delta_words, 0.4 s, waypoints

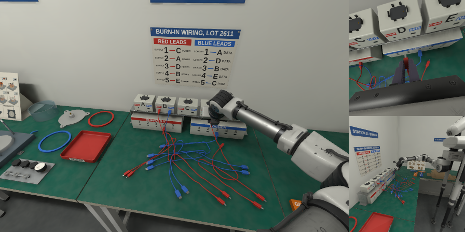R 179 485 570, 6 84 54, 99 1 -13, 11. Base. Head 7 39. Camera 656, 0 63 78, 100 0 0

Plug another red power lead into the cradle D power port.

R left 21 down 22 away 55 cw 1 close 11 B500500500
